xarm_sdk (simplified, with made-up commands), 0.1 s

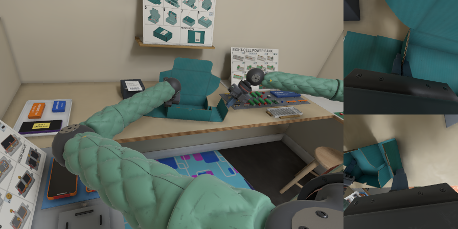R 710 -400 61, 23 40 -89, -44 -77 -46, 0. L 894 -131 19, 49 -28 -82, -50 -87 0, 2. Base. Camera 122 426 600, 66 -51 -56, -54 -83 13
right.set_servo_cartesian([709.7, -400.1, 60.9, -152.8, -0.2, -29.6])
right.set_gripper_position(0)
left.set_servo_cartesian([893.9, -130.8, 18.8, 179.9, -34.5, -29.8])
left.set_gripper_position(19)
base.move(0.0, 0.0, 0.0)

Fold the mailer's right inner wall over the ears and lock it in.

right.set_servo_cartesian([711.6, -396.9, 36.8, -157.1, 0.1, -29.6])
left.set_servo_cartesian([893.6, -130.8, 7.9, 179.8, -34.9, -29.7])
left.set_gripper_position(0)
base.move(0.0, -0.1, 0.0)
